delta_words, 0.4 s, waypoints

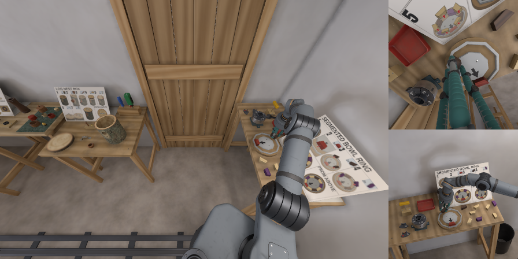R 568 742 551, 18 98 12, 15 10 -98, 32. Base. Camera 822, 0 78 63, 100 0 0

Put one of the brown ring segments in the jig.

R right 3 down 9 away 5 tipaway 1 cw 2 close 9 B500500500
